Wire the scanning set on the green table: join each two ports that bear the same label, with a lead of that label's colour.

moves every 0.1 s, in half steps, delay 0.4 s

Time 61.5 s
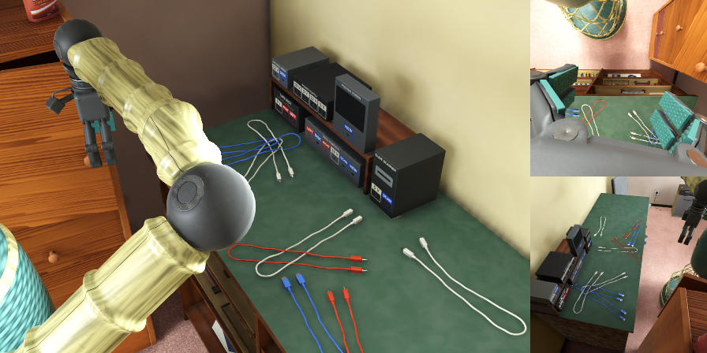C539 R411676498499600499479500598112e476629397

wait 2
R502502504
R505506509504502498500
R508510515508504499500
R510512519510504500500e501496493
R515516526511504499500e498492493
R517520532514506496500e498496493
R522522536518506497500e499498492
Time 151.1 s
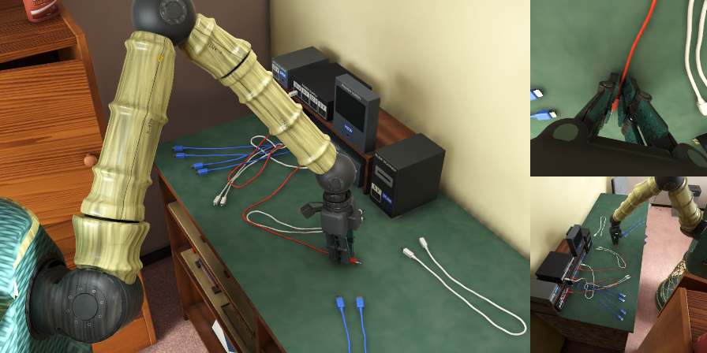C539 R537755497511599494547500588010e449610506

R471412572498484499500
R464436590498482499500
R458456603500482500500
R456468609502482501500e448514516
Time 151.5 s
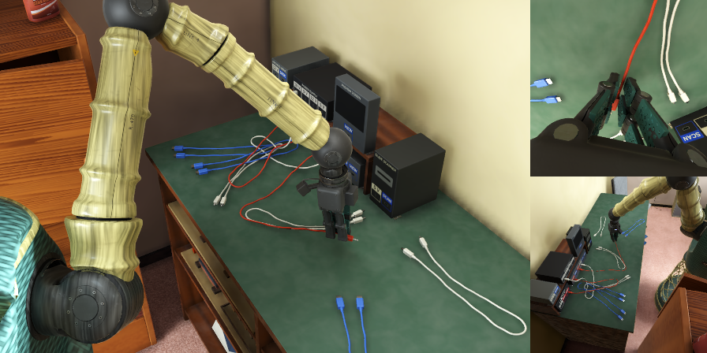C539 R533736505511599495542499591010e430604505

R456472612502480501500
R454474612500478500500
R455474611501478498500
R455476611503478500500
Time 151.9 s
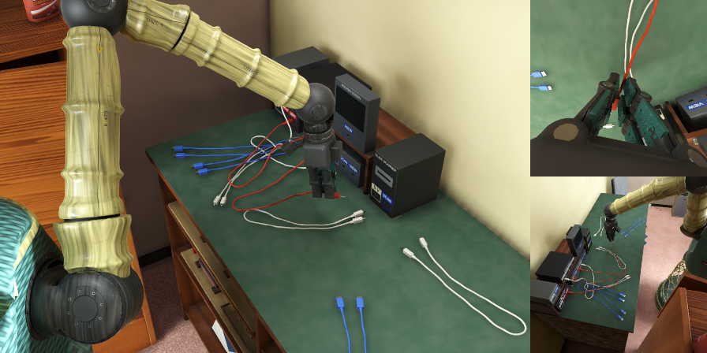C539 R526724523512599496531500595010e418605506

R455478611502478501500e477516515
R456482612502478501500
R455486614502478501500e507502504
R454490612503478500500e514500502
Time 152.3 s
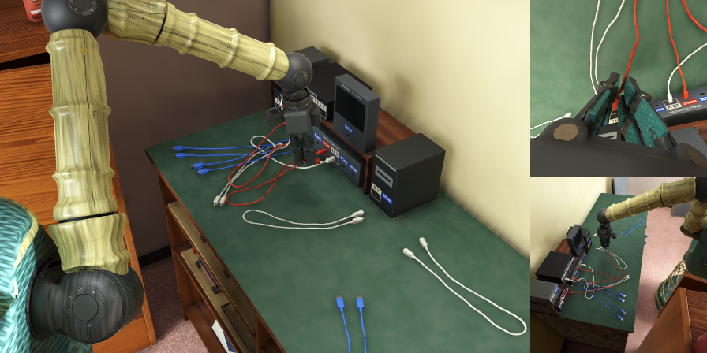C539 R516718548513599497515501599010e408608509

R453492609503478500500e504514514
R442496608503478500500
R435500607503478500500e508510512
R434500601502478501500e514510512
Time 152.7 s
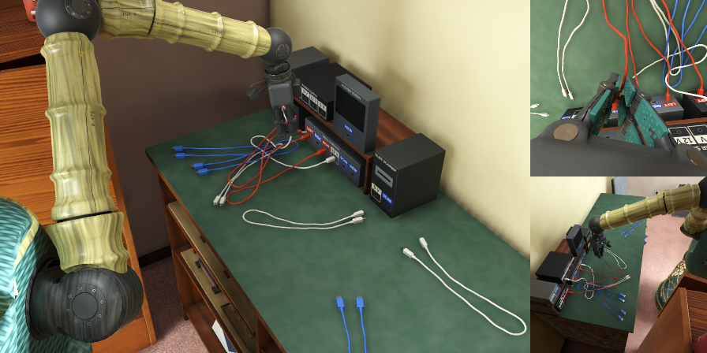C539 R506714573513599499498501600010e405611512

R438502599502478501500e506524524
R441520602503480500500
R448542600503482500500
R470568579502482501500
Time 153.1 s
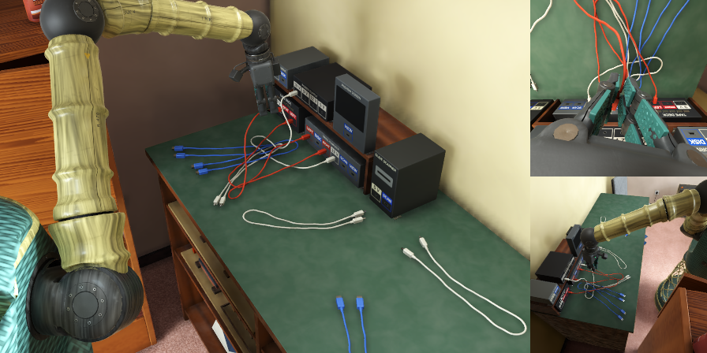C539 R493713597514599502481501598010e405615516

R493590559502484501500
R517600548503486500500
R538600545503486500500
R558588543503488500500
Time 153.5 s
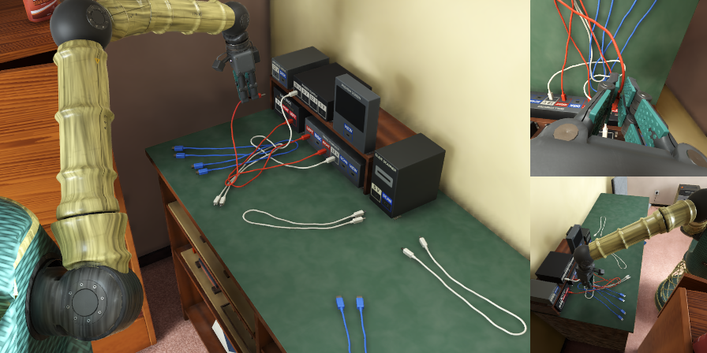C539 R479719621513599504465500594010e408626526

R569568539501492498500e562566538
R559544529501496498500e549554528
R542524519e537534515
R522508508e520516507
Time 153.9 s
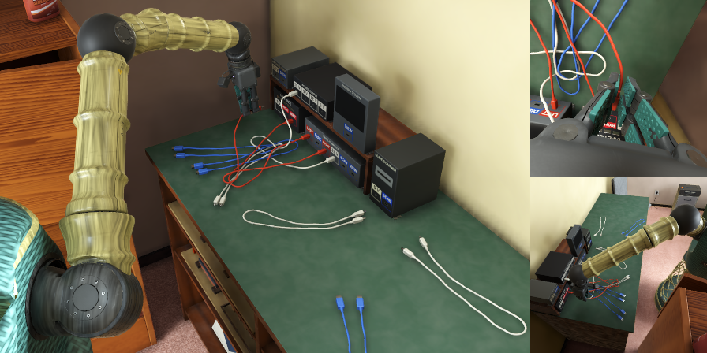C539 R482738631512599506456500590010e415636533

R509500502e506504502
hold
hold
hold
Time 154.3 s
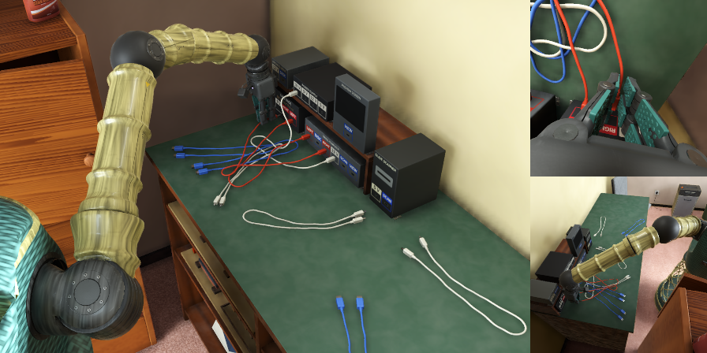C539 R494749639512599506452500588010e427648540

R501500498
R501500498
R501500498
hold
hold
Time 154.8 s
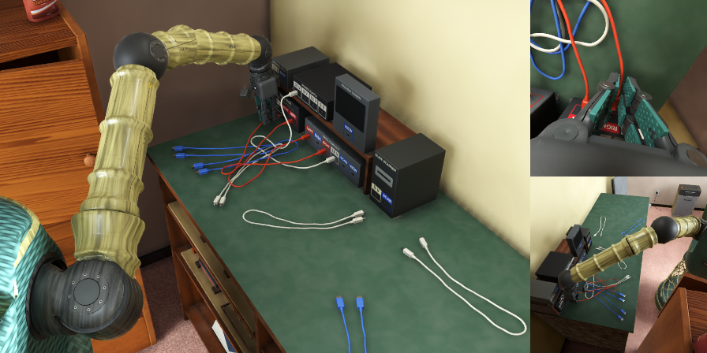C539 R495749639512599507452500588010e427648540

hold
R500498500
R504498501
R507500504
R509500505
R508500506
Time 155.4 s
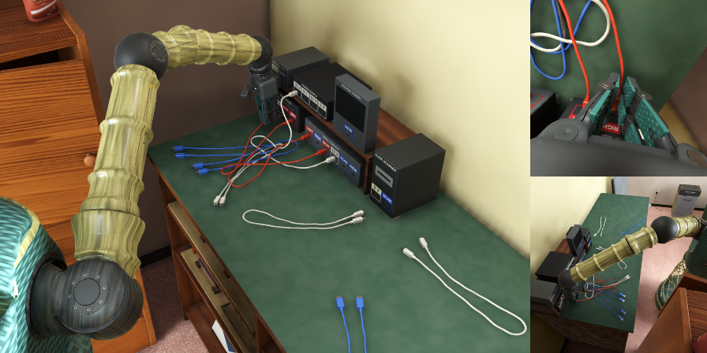C539 R495750638512599507452500588010e428648540

R506498505
R507498504
R509498505
R509498505
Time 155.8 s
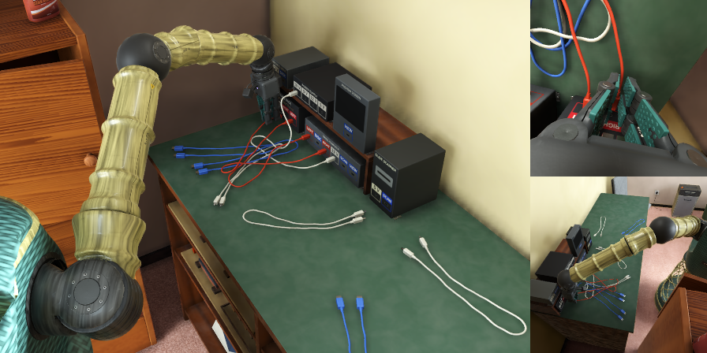C539 R497750639512599507452500588010e430650541

R510498503
R510498503
R513498506
R515500507
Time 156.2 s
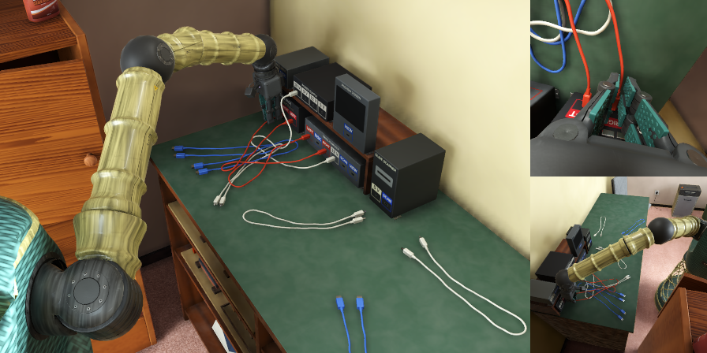C539 R498750640512599506452500588010e431651541

R515500507
R500500500500500500500
R500500500501500498500
hold
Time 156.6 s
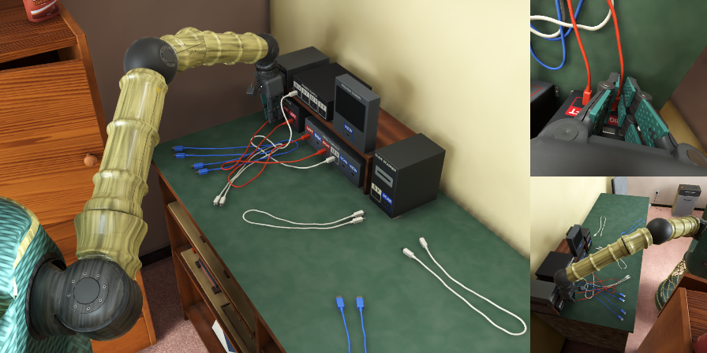C539 R500750641511599506452500588010e433652541

hold
R501500498501500498500
hold
R501500498501500498512
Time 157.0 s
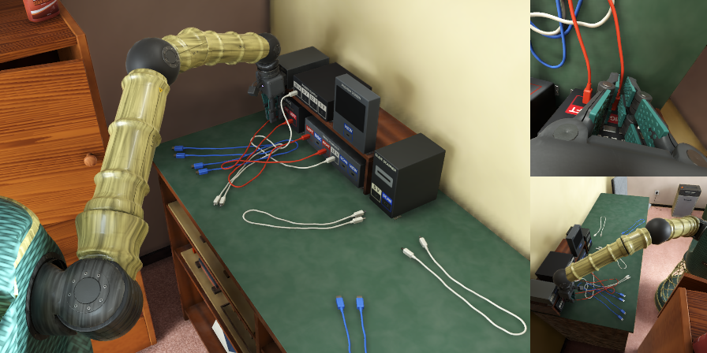C539 R500750641511599506452500588010e433652541

hold
hold
R500498500
R497496500
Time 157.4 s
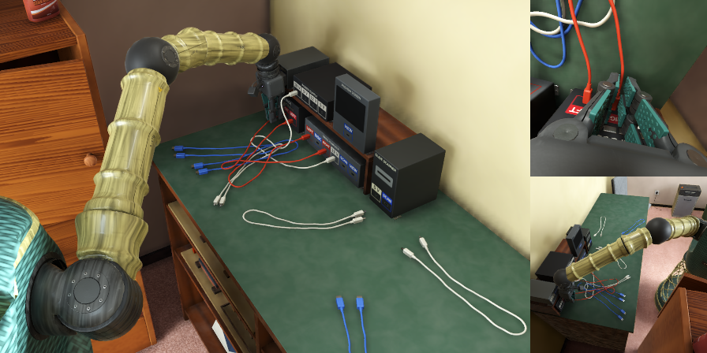C539 R500750641512599507452500588010e433652541

R485482493
R470464483500500500504
R447452469500510500500
R430450460500522500523
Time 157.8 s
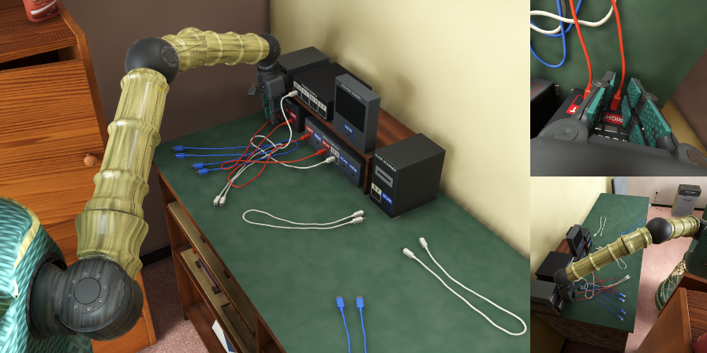C539 R500750641512599507452500588023e433652541

R440438466498532499500
R464422475497540500528
R484410476499548502500
R492408472499556502500e462478484
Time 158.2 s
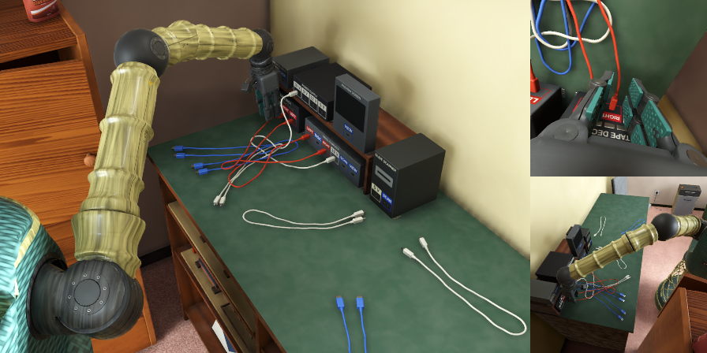C539 R494743637512599507455499589026e426644538

R490420455499562502500e454480483
R487444437499564502500e450474476
R483468423499566502500e463458467
R481486417499568502500e480444455
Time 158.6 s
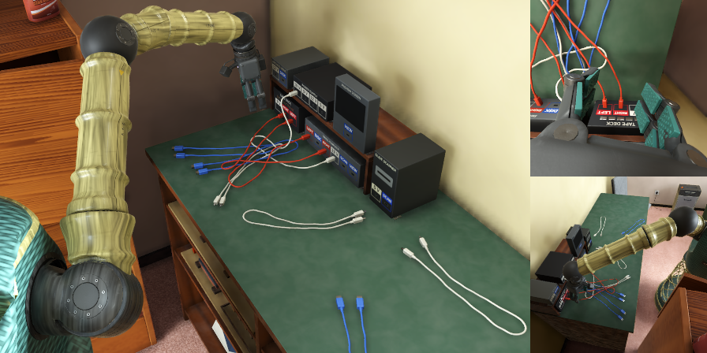C539 R485727631514599503482499598066e413635533

R476496413499568502500e491438448
R471500413499566502500e496438445
R468502413499566502500e498440443
R467502415499566502500e502442442
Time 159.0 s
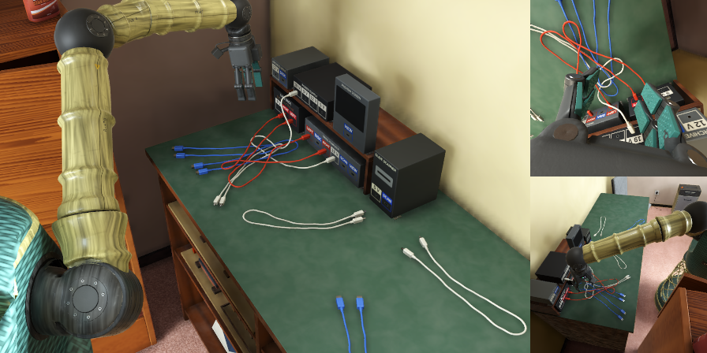C539 R482714618513599497531499595066e403628527

R465512414499564502500e507444441
R465524414497564500500e513450446
R469544425499562502500e520462460
R474564437499562502500e506488487
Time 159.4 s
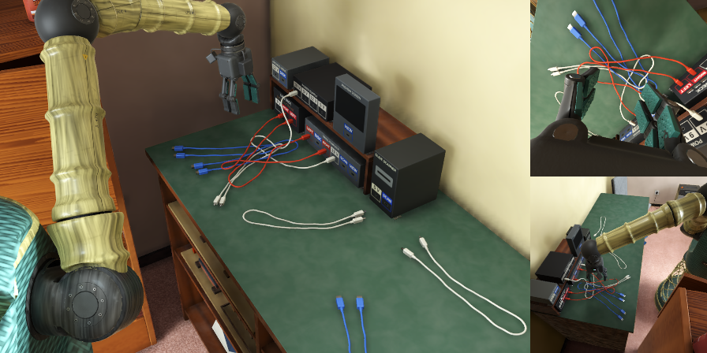C539 R476714599509599492574498568066e401614515

R480584449499560502500e487514515
R481592461499556502500e482528532
R480584455500548500500e496518520
R481570445500540500500e513498500
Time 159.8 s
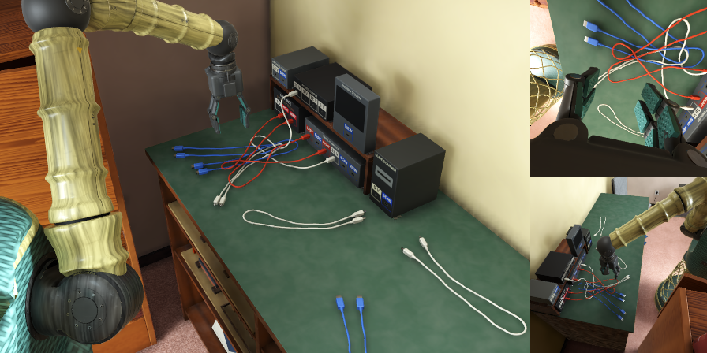C539 R469719581504599489597499525066e403603503

R482546446500528500500e509492492
R482524459500516500500
R489510478
R496502492500502500500
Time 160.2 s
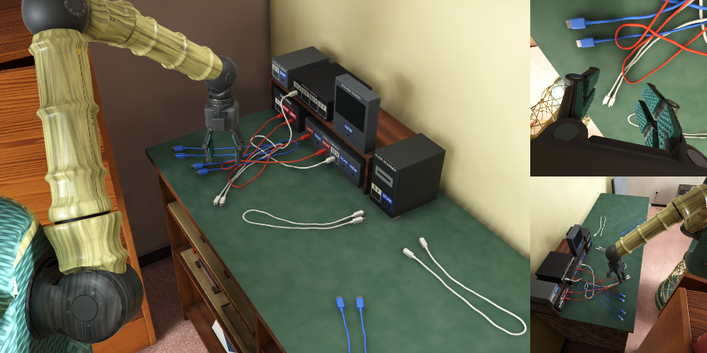C539 R464740569498599489598499478066e402606507

hold
hold
R499498502
hold
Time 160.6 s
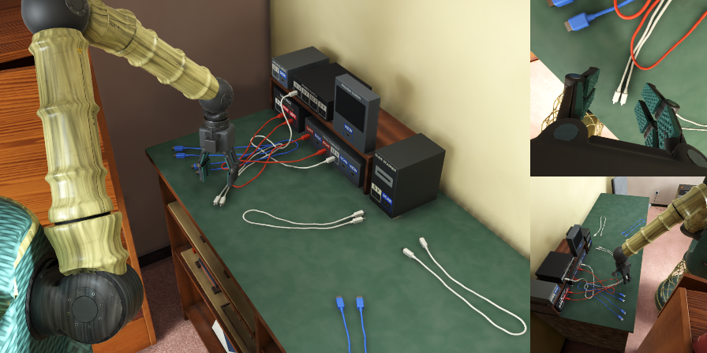C539 R461745562497599489595499468066e401605505

hold
R499498502
R497498503
hold
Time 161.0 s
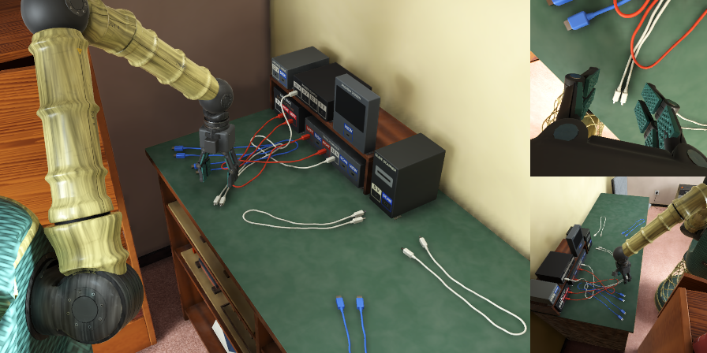C539 R461745561497599489594499467066e401605505

hold
hold
R493502489517496511470
R485506480531492523500
R485504474540490530500e635444428
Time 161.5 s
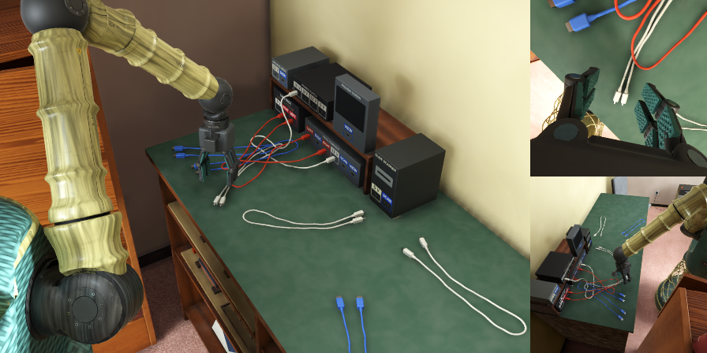C539 R461745562497599489594499467066e401606505

R481506479541488532500e639460433
R482510485531488526500e630478447
R489516488520492517500e612494463
R495518493511496509500e572504482
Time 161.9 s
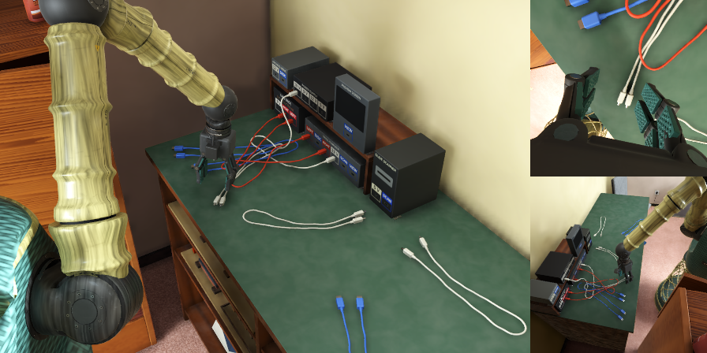C539 R459746559486599504595515472066e413599499

R500514497
R510508498
R522506495
R529504493
